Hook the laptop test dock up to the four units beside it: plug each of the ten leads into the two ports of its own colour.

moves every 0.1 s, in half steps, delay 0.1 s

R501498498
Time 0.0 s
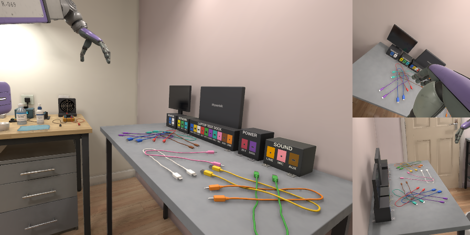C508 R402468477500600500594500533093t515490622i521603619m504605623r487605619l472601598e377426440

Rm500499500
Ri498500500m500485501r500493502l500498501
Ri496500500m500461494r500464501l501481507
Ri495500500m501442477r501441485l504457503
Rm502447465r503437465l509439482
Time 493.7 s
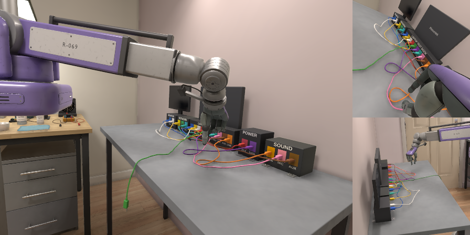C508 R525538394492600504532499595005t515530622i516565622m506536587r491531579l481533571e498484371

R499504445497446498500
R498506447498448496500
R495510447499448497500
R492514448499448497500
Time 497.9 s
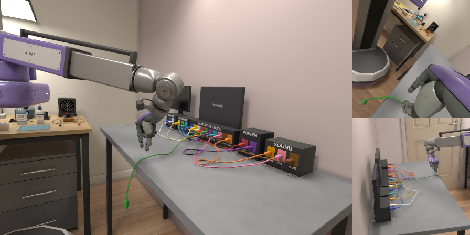C508 R473547402500600500438500578005t515530622i516565622m506536587r491531579l481533571e470492389

R475516472514500481500
R469522467519500477500
R467522465519502477500
R471520468515502479500
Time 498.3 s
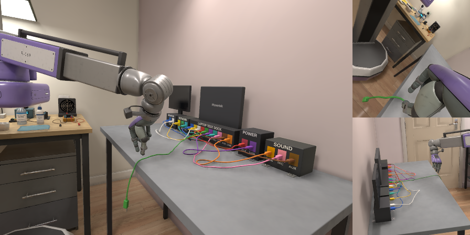C508 R470550397512599509438500578005t515530622i516565622m506536587r491531579l481533571e461495382

R477516476512500484500
R485512483510500487500
R492506490
hold
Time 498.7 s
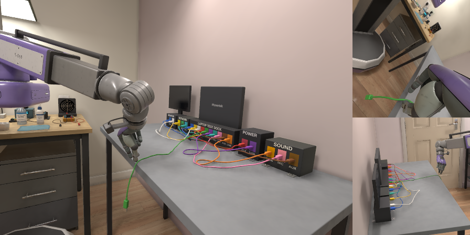C508 R466554393524595519438500579005t515530622i516565622m506536587r491531579l481533571e452499374

hold
hold
R500512500501500498500
R501524498502500497500
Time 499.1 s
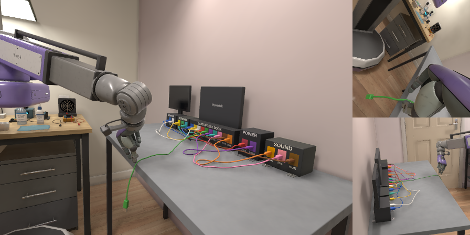C508 R465554392525595519439500579005t515530622i516565622m506536587r491531579l481533571e451499373

R502536497502500497500
R504538498502500497500
R503536499
R502530501
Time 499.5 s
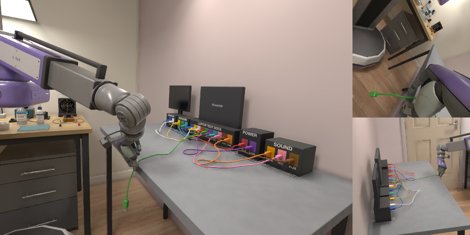C508 R466562392526594521439500579005t515530622i516565622m506536587r491531579l481533571e451505372

R502522501
R501516503
hold
hold
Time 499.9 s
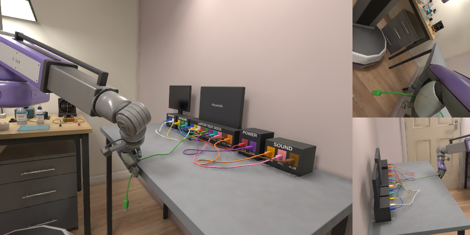C508 R466566392527594521439500579005t515530622i516565622m506536587r491531579l481533571e452509372

hold
Rt500503500i500501500
Rt500505500i500499500
Ri500499500
Rt500504500i500499500
Rt500503500i500498500
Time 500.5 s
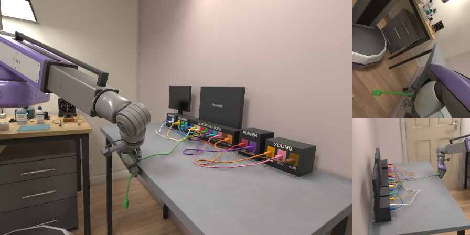C508 R466566392527594521439500579001t515534622i516565623m506536587r491531579l481533571e452510372

Rt499503500
Rt499503500i500497499
Rt500503500i501496499
Rt500503500
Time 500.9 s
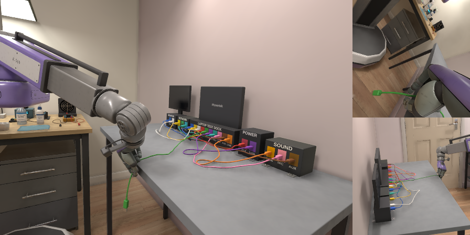C508 R466566392527594521439500579000t515538622i516562622m506536587r491531579l481533571e452510372

Rt500504500i499503501
Rt500504500i499505501
Rt500504500i499504501
Rt500505500i500499500
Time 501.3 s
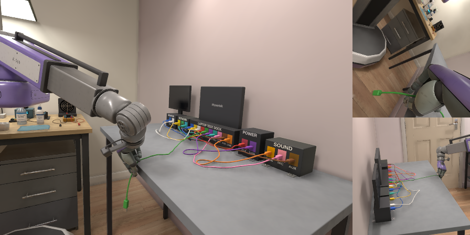C508 R466566392527594521439500579000t515540623i515564622m506537587r491531579l481533571e452510372

Rt500506499i501496499
Rt500507499i501495499
Rt500507499
Ri499503501
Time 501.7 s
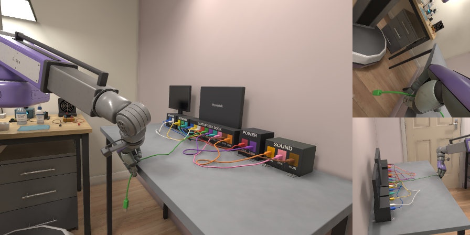C508 R466566392527594521439500579000t516541623i516560622m506538588r491531579l481533571e452510372

Rt499507498
Rt499507498
Ri500498500
Ri501496499
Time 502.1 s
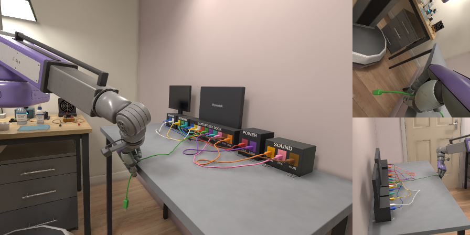C508 R466566392527594521439500579000t516542624i516564622m506538588r491531579l481533571e452510372

Ri501495499
hold
Ri499504501
Rt499503498
